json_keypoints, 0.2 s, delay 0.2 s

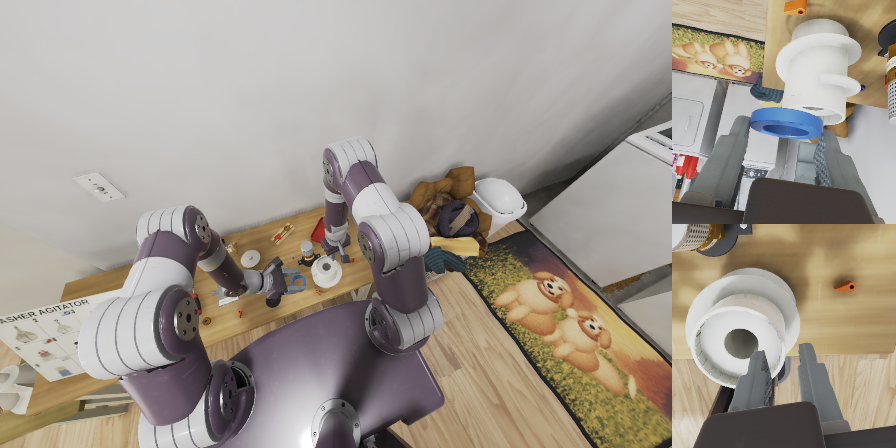R 380 -174 175, 1 0 -100, 15 -99 0, 24. L 324 -10 195, 1 -73 -68, 100 1 1, 52. Base. Camera 10 -26 952, 53 -21 -82, -37 -93 0
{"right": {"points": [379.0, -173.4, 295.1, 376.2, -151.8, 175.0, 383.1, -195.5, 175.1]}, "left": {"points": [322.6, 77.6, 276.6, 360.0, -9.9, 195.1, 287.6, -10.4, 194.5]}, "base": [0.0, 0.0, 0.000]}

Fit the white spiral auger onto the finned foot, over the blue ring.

{"right": {"points": [378.4, -173.3, 286.9, 375.3, -151.5, 166.9, 382.2, -195.2, 166.9]}, "left": {"points": [322.7, 77.3, 276.3, 355.1, -10.2, 194.7, 292.6, -10.7, 194.2]}, "base": [0.0, -0.1, 0.000]}
